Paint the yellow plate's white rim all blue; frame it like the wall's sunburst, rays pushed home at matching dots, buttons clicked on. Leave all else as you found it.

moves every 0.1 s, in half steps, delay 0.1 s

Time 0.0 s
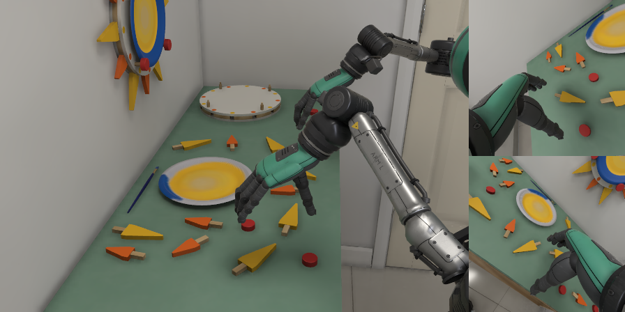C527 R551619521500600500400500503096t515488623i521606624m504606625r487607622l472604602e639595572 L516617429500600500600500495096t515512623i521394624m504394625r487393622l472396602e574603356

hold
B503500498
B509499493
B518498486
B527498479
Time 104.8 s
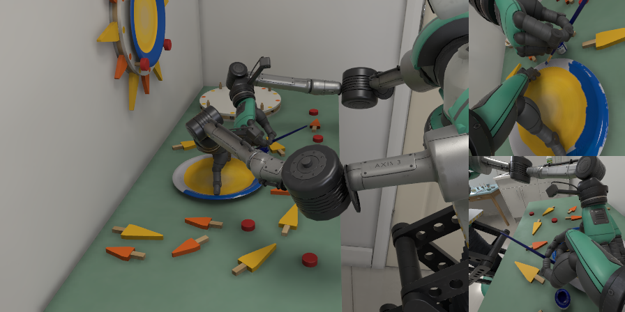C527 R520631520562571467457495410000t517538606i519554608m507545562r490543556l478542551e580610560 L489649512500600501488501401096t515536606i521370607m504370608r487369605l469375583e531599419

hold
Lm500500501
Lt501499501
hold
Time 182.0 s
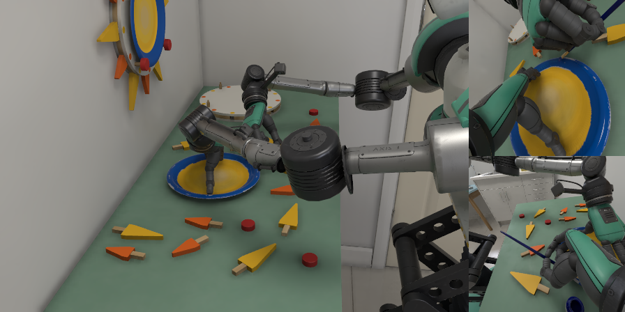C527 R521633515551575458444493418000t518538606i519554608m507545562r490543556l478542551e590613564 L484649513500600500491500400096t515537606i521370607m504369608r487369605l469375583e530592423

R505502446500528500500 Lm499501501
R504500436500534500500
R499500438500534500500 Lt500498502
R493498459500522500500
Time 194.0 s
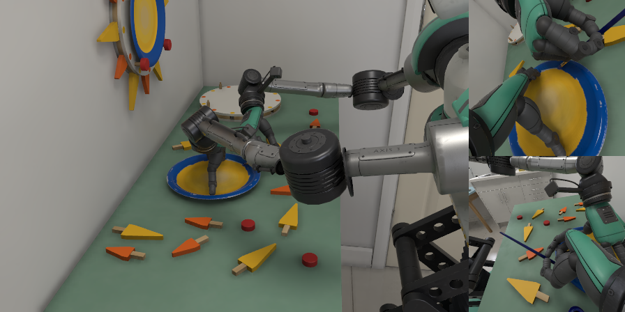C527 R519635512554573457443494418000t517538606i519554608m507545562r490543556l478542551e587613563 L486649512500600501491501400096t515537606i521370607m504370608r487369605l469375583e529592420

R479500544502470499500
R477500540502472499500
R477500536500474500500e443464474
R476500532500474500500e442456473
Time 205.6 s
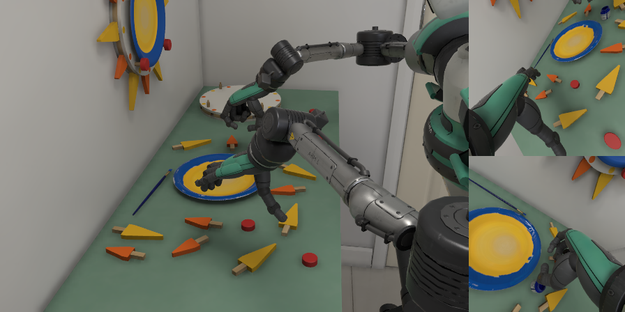C527 R503626530500600500407500538014t518527606i517568608m506544574r490540566l479539559e591587576 L503621439500600500570500429096t515536606i521370607m504370608r487369605l469375583e553574342

Rt500494509i499509511m500500512
Rt500480517i501522517m499511532
Rt499469516i505532514m499539547
Rt500468508i504526506m501559538
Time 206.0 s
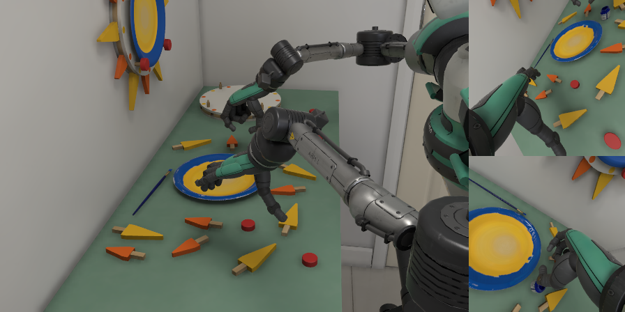C527 R503626530500600500407500538026t518520615i516578619m506544587r490540566l479539559e591587576 L503621439500600500570500429096t515536606i521370607m504370608r487369605l469375583e553574342

Rt498480501i506512500m501547519
Rt498490498i504505499m501528503
Rt498497499m501512500
hold
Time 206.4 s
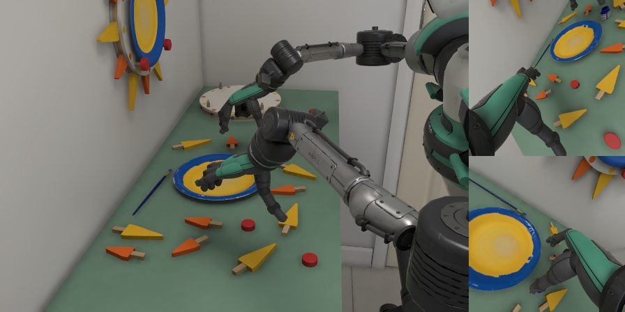C527 R502626530500600500407500538096t516489623i523600626m506600625r490540566l479539559e591587576 L503621439500600500570500429096t515536606i521370607m504370608r487369605l469375583e553574342

R511502504t499507501i500496500m500491500
R528508511t500512501i500490500
R544514521t500515501i500490500m500489500
R554518525t500513500m500490500
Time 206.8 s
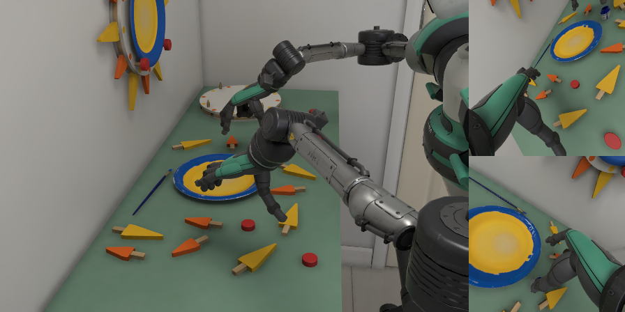C527 R505627531500600500407500538089t515494624i524598627m506597625r490540566l479539559e594587577 L503621438500600500570500429096t515536606i521370607m504370608r487369605l469375583e553574342

R552518524t500512500i500493499m500488500
R540514518t500506500i500489500m500489500
R526508512t500505500i500495500m500495500
Rt500503500i500495500m500497500
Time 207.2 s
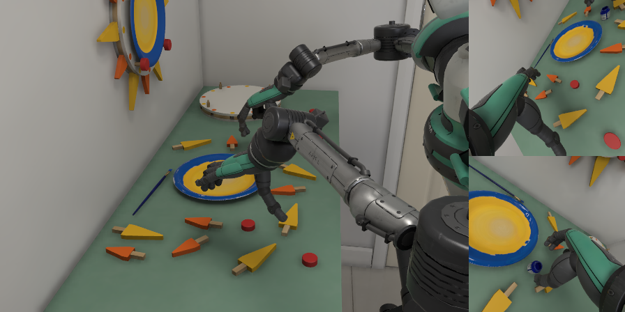C527 R514630535499600500407499538062t515509624i524587625m506585626r490540566l479539559e605584580 L503621439500600500570500429096t515536606i521370607m504370608r487369605l469375583e553574342

Rt500506500i500499500m500497499
Rt501517498i499492499m500491498r500500498l500501498
Rt500503500i500498500m500498500r499500500l500501500
R500502500t500496500m500502501l500500501
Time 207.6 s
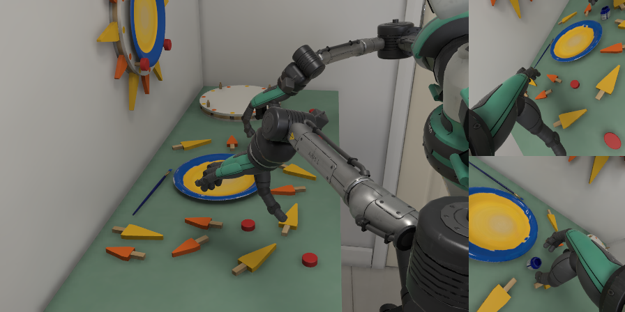C527 R516631536500600500407500538050t515516624i523582625m506580625r490540566l479539559e606584580 L503621438500600500570500429096t515536606i521370607m504370608r487369605l469375583e553574342

R499520498i501503500m500505501r500500501
R499538498
R499546498i500501500
R499544498
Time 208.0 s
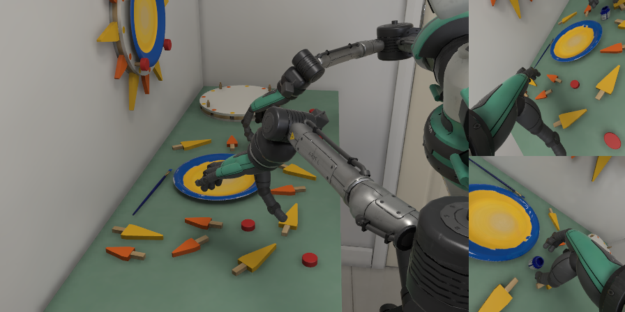C527 R516634536500600500407500538054t515513624i524582625m506581625r490540566l478539560e606585580 L503621438500600500570500429096t515536606i521370607m504370608r487369605l469375583e553574342

R500538500
R500532500
R500520500
hold
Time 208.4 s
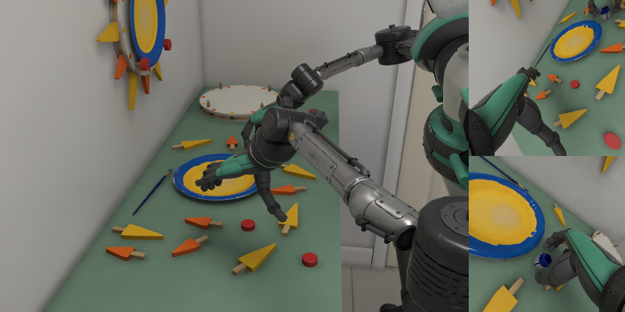C527 R515642536500600500407500538055t515512624i524582625m506582625r490540566l479539560e606587580 L503621439500600500570500429096t515536606i521370607m504370608r487369605l469375583e553574342

hold
Rt500503500i500497500m500497500
Rt500506500i500495500m500495500
Ri500495500m500495500
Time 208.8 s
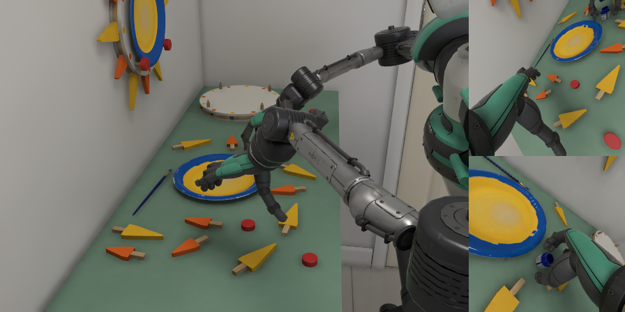C527 R515644536500600500407500538054t515512624i524582625m506581625r490540566l479539560e606588580 L503621439500600500570500429096t515536606i521370607m504370608r487369605l469375583e553574342

Rt500504500i500495500m500495500
Rt500504500i500495500m500495500
Ri500495500m500495500
Rt500504500i500495500m500495500
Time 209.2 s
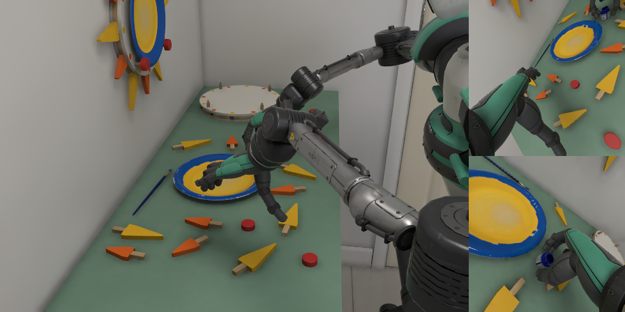C527 R515643536500600500407500538042t515518624i524575625m506575625r490540566l479539560e606588580 L503621439500600500570500429096t515536606i521370607m504370608r487369605l469375583e553574342

Rt500504500i500495500m500495500
Ri500495500m500495500
Rt499504500i500495500m500495500
Rt499504500i500495500m500495500
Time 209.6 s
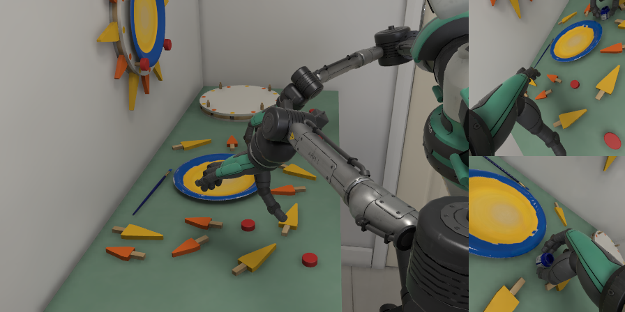C527 R515643536500600500407500538031t516523624i524569625m506569625r490540566l479539560e606588580 L503621439500600500570500429096t515536606i521370607m504370608r487369605l469375583e553574342

Rt500504500i500495500m500495500
Rt500499500i500495500m500500499
Ri500494500
Rt500505499i500499499m500497499
